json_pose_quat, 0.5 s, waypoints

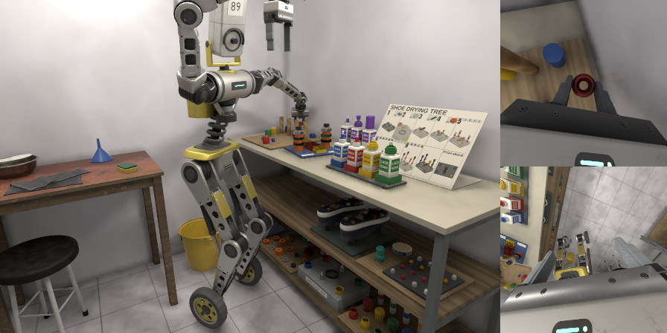R 407 -225 1291, 0 0 -100, 0 -100 0, 110. L 42 843 862, -26 46 -85, 87 49 0, 40. Base. Camera 851 -1173 1231, -49 82 -30, 86 50 -4
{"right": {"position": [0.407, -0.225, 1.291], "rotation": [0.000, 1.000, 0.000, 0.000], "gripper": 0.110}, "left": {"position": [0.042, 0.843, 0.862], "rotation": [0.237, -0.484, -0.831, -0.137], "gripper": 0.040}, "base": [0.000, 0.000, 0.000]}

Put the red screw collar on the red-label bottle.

{"left": {"position": [0.098, 0.773, 0.929], "rotation": [0.233, -0.514, -0.812, -0.147], "gripper": 0.034}}
